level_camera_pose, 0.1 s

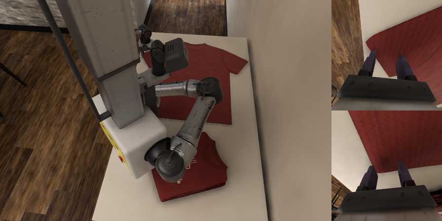R -106 1070 756, 0 100 -1, 99 0 -13, 51. L -159 1067 1251, 0 100 0, 99 0 -14, 51. Base. Camera 1905, -2 82 58, 100 3 0
R474767439500600499599500487051 L460767563500600500599500486051 B500500500

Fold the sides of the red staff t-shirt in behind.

R473770439 L460770564500600500599500486051
